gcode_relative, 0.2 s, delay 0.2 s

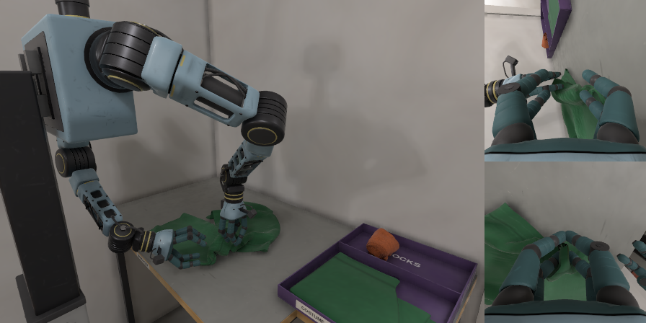R 374 -136 83, -7 -1 -100, -100 -6 7, 0, tips 18 -4 131, 19 5 132, -19 8 133, -19 -9 133. L 248 -121 95, 80 -50 -33, -27 19 -94, 48, tips 18 32 131, 19 -32 131, -19 -32 131, -19 32 131. Base. Camera -155 -747 574, 66 70 -27, 72 -69 -3

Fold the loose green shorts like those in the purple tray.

T1 G91 G1 X0.7 Y-2.3 Z-16.6 A0.1 B-1.2 C0.0 S0.0
T2 G91 G1 X0.0 Y0.0 Z0.0 A0.0 B0.0 C0.0 S46.6
